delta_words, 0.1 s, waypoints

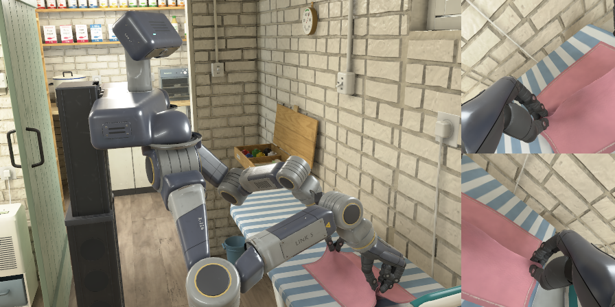R 310 551 865, -1 100 2, 96 0 28, 0, tips 18 42 122, 23 56 126, 7 54 124, -10 43 56, -22 42 50. L 264 547 1053, 2 100 -3, -98 1 -22, 0, tips 16 -31 124, 22 -44 124, 6 -44 123, -10 -43 56, -22 -42 51. Base. Camera 651, -1 26 96, 100 3 0

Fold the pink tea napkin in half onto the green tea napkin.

R left 1 up 13 away 1 cw 1t500522490i498485494m498489494r500499501l501500501 L right 1 up 13 tipaway 0t502475491i497510495m498509494r500500500l501501501 B500499500
